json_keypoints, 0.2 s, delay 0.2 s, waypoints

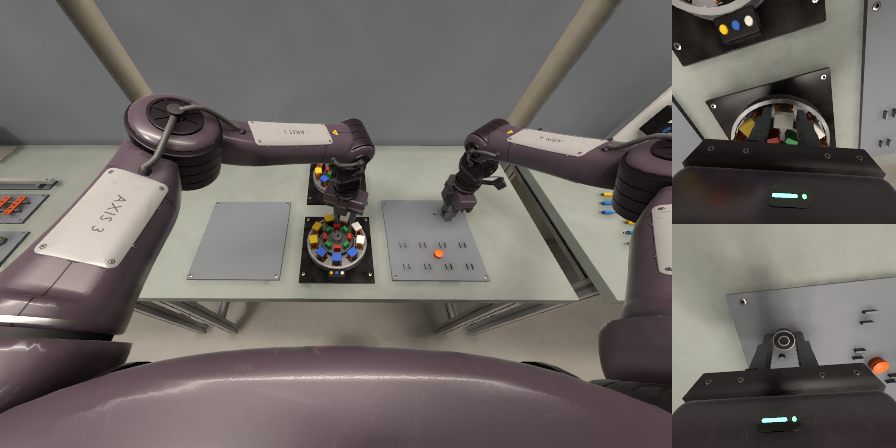R 579 -363 13, -1 0 -100, -100 1 1, 31. L 530 -28 47, 0 0 -100, -35 -94 0, 35. Base. Head 0 55. Camera 129 -2 610, 56 0 -83, 0 -100 0
{"right": {"points": [579.6, -363.6, 133.2, 604.3, -363.8, 13.1, 553.3, -363.0, 13.4]}, "left": {"points": [529.9, -28.0, 166.5, 520.9, -53.8, 46.5, 540.1, -2.1, 46.6]}, "base": [0.0, 0.0, 0.000], "head": [0.000, 0.967]}

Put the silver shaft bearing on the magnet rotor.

{"right": {"points": [579.4, -363.3, 137.2, 588.8, -363.5, 17.2, 568.8, -363.3, 17.3]}, "left": {"points": [529.8, -28.2, 168.5, 521.3, -52.5, 48.4, 539.6, -3.4, 48.6]}, "base": [-0.2, -0.2, 0.000], "head": [0.001, 0.967]}
